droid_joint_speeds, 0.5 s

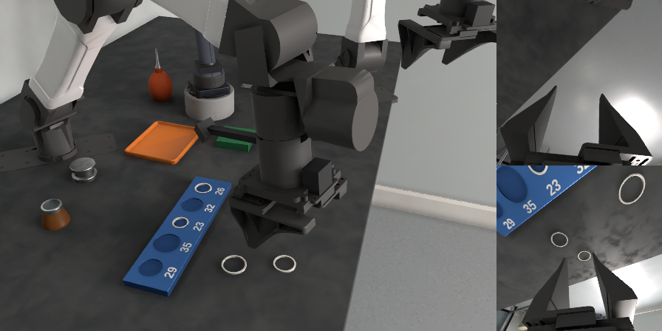R joints 33 41 64 66 90 0, 430 -63 49, 12 8 -99, -53 84 1, 45. L joints 2 -4 100 86 89 -3, 259 294 161, -3 -1 -100, 7 100 -1, 75. Camera 832 -240 436, -78 30 -55, 36 93 0

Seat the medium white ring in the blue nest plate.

[0.03, 0.42, -0.60, 0.21, 0.00, 0.00, 0.41, 0.00, 0.00, 0.00, 0.00, 0.00, 0.00, 0.00]
